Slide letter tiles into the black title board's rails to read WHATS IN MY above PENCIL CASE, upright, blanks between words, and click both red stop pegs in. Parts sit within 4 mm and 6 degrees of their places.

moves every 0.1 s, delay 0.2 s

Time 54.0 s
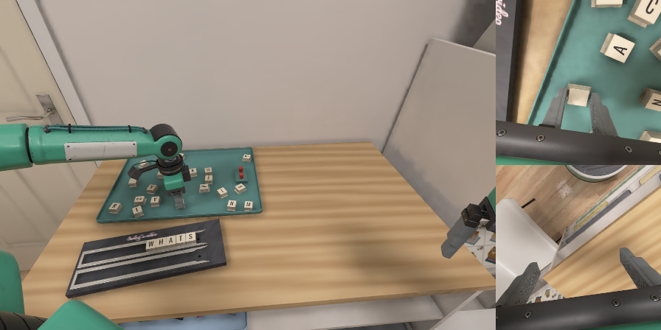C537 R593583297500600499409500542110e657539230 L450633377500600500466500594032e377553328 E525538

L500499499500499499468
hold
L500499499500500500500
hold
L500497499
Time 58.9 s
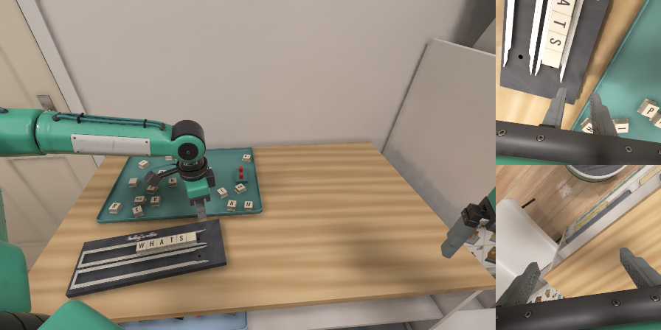C537 R593583297500600499409500542110e657539230 L474621367500600499459501591032e386546336 E525538

L519502554501486500500e537496523
L515503542501489500500
L510503528501493500500
L504502514
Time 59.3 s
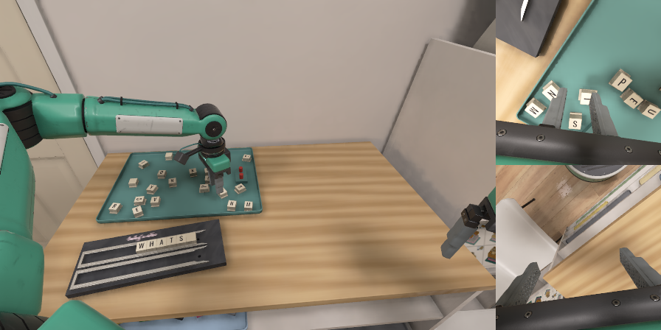C537 R593583297500600499409500542110e657539230 L481622387500600499444500583032e400544345 E525538

L501500504
hold
hold
L500506499500499500500
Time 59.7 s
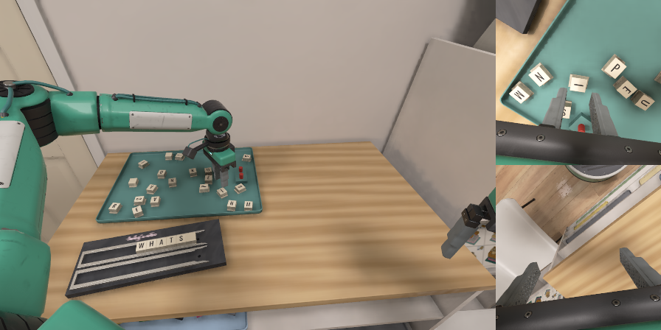C537 R593583297500600499409500542110e657539230 L482622389500600500443500582032e403545346 E525538

L499514499
L499520499
L499521499
L500518499
